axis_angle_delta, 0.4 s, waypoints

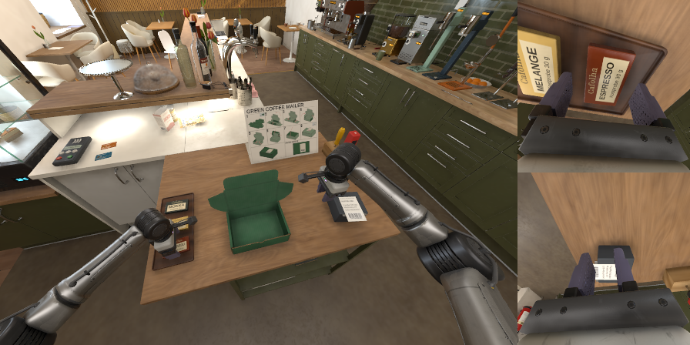R 572 -270 1104, 0 0 -100, 99 16 0, 30. L 494 301 945, 0 0 -100, -97 -25 0, 82. Base. Head -4 49. Camera 238 -6 1619, 66 -5 -75, -7 -100 0

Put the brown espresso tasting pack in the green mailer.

right position: 0.0 0.0 0.0
left position: 0.0 -0.1 -2.5; rotation: -0.07 -0.61 0.79 0.6; gripper: 4.2
base: 0.0 0.0 0.0
